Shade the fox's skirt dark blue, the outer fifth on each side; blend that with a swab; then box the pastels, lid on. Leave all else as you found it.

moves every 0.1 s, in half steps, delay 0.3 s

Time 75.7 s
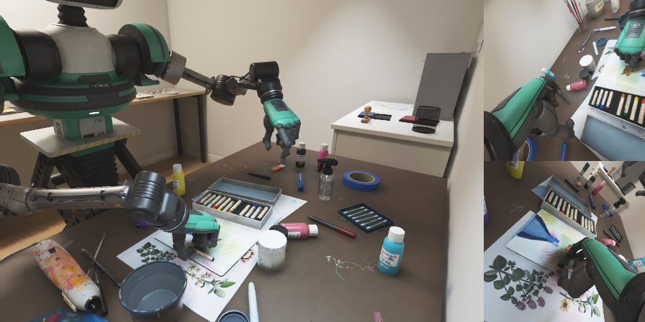C522 R477603371499600500560501580001t517534606i519556608m506545563r489543556l478542551e383556361 L524562416499600500459500591037t515489614i515417615m506456574r490460566l478461560e486534515

Rt501502500m500500506l500500503
Rt501502500m500500504r500500504l500500503
Ri499500500m500500503r500500502l500500502
Ri500499500r500500502
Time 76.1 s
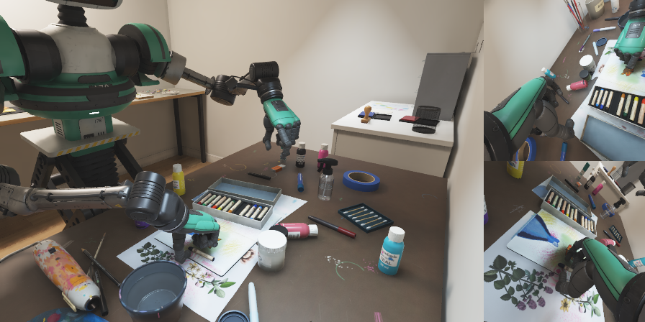C522 R477603371499600500560501580014t517527606i517568607m506543569r490541560l478540555e383556361 L524562416499600500459500591037t515489614i515417615m506456574r490460566l478461560e486534515

Ri500498500l501500501
Ri500497500r500500502l501500501
R500498500i500497500
R500492500i500497500
R500484500l500499501
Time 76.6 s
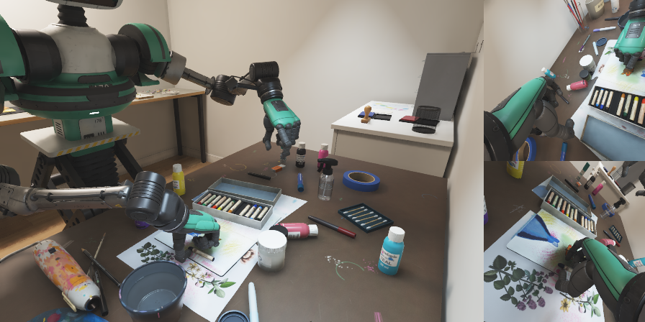C522 R477603371499600500560501580012t518529606i517568607m506543574r490541565l478540558e383556361 L524562416499600500459500591037t515489614i515417615m506456574r490460566l478461560e486534515

R498468499501500498500
R500452500
R502432501500498500500
R506418502500496500500
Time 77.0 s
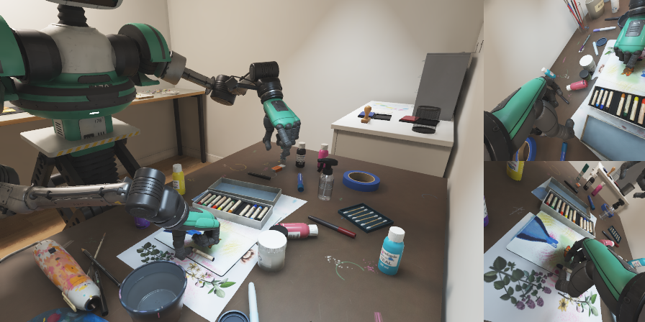C522 R477601371500600500560501580010t518529606i517565607m506543574r490541566l478539560e383556361 L524562416499600500459500591037t515489614i515417615m506456574r490460566l478461560e486534515

R513410500500492500500
R519408501502490501500
R523410502502488501500
R521418501500488500500
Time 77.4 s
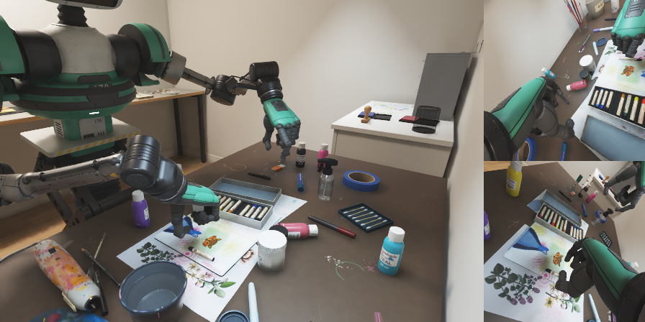C522 R477586371500600500559500581010t518529606i517565607m506543574r490541566l478539560e384553358 L524562416499600500459500591037t515489614i515417615m506456574r490460566l478461560e486534515

R516438502500490500500
R510462502
R504482501500498500500
hold
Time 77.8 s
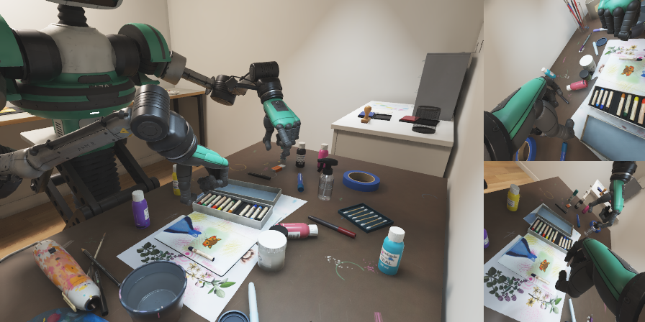C522 R482567371501600500552500586010t518529606i517565607m506543574r490541566l478539560e393545356 L524562416499600500459500591037t515489614i515417615m506456574r490460566l478461560e486534515

hold
hold
B499503495
B497512483
B495524466
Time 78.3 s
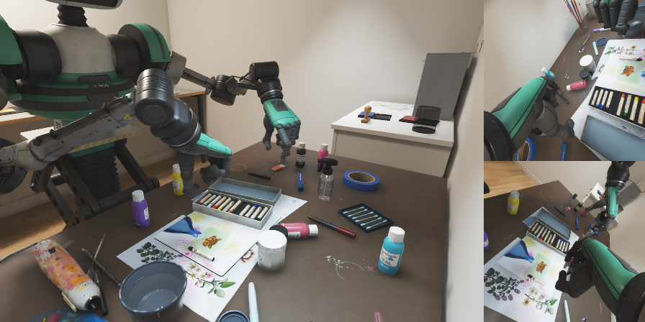C522 R483564371500600500550500586010t518529606i517565607m506543574r490541566l478539560e396543356 L524562416499600500459500591037t515489614i515417615m506456574r490460566l478461560e486534515

B493535452
B492542441
B491546436
B492547434
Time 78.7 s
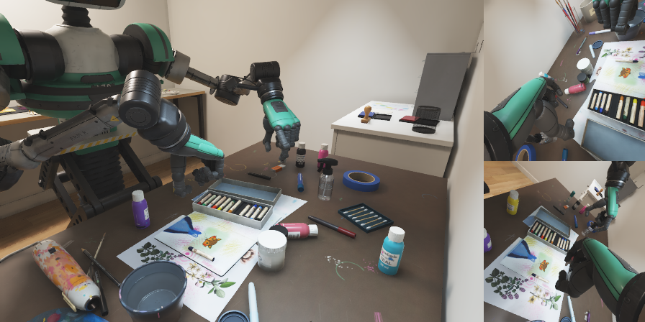C522 R479564370501600501556499583010t518529606i517565607m506543574r490541566l478539560e392543360 L523562412499600500465499594037t515489614i515417615m506456574r490460566l478461560e491534514

B492543439
B493537447
B494527460
R497500497 B497516476
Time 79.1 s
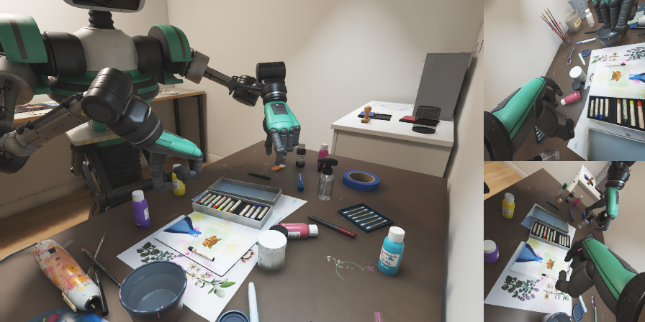C522 R470564372501600500571500570010t518529606i517565607m506543574r490541566l478539560e383543377 L521562404499600500484500599037t515489614i515417615m506456574r490460566l478461560e508534510

hold
hold
hold
hold
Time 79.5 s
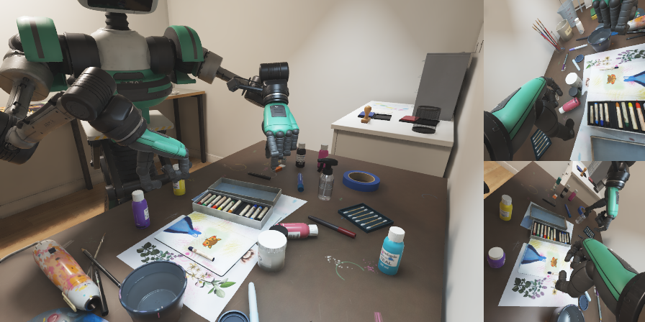C522 R465564373500600500578500563010t518529606i517565607m506543574r490541566l478539560e378543389 L519562400499600500494500600037t515489614i515417615m506456574r490460566l478461560e519534505

hold
hold
hold
hold
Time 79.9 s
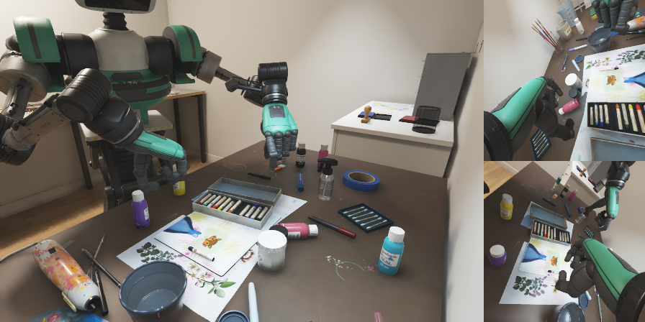C522 R464564372501600500578499563010t518529606i517565607m506543574r490541566l478539560e378543389 L519562399499600500494499600037t515489614i515417615m506456574r490460566l478461560e519534505

hold
hold
R500504500 L500504500
R500518500e502522501 L500518500e497528497
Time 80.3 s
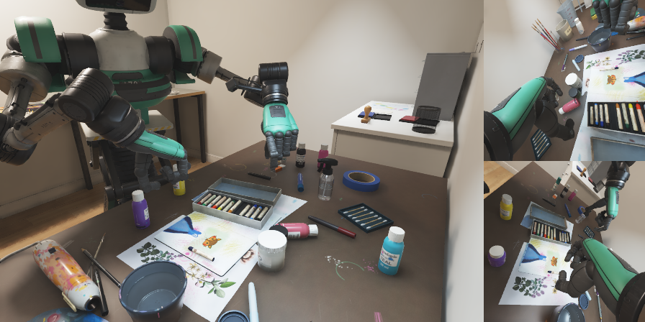C522 R465564372500600500578500563010t518529606i517565607m506543574r490541566l478539560e378543389 L519562399499600500494499600037t515489614i515417615m506456574r490460566l478461560e519534505

R500536500502500501500e505546498 L500536500502500501500e496556492
R500552500e504562495 L500552500e497572490
R501552498e502562494 L501554496e498570493
R500548500e500558494 L500550500e500566496
R499538502e502554490 L499538502e501560496
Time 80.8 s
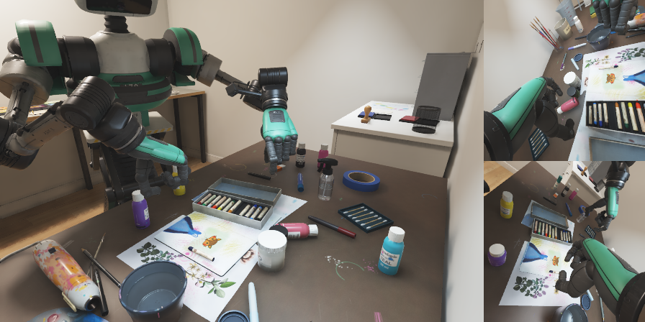C522 R464568373500600501578499563010t518529606i517565607m506543574r490541566l478539560e378547389 L519566400499600501494499600037t515489614i515417615m506456574r490460566l478461560e518540505

R499522502498500499500e503548486 L499520502498500499500e505554491
R500504500e502530488 L499502502e503536492
hold
hold
